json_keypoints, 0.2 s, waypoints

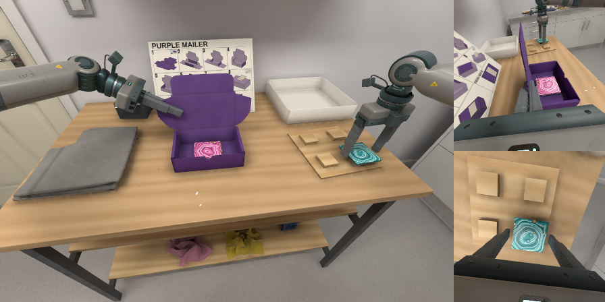R 530 -517 38, 0 0 -100, 5 -100 0, 106. L 698 55 137, -4 -87 -50, -100 4 0, 2. Base. Camera 138 -14 461, 73 -11 -67, -16 -99 0
{"right": {"points": [530.7, -517.1, 157.8, 527.6, -454.6, 37.6, 533.4, -580.3, 37.9]}, "left": {"points": [702.3, 158.8, 196.7, 686.8, 55.3, 136.9, 709.3, 54.4, 136.9]}, "base": [0.0, 0.0, 0.000]}

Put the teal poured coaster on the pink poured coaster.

{"right": {"points": [530.5, -516.9, 155.7, 527.6, -454.4, 35.5, 533.4, -580.1, 35.9]}, "left": {"points": [702.1, 158.9, 196.5, 687.9, 55.3, 136.7, 707.9, 54.5, 136.7]}}
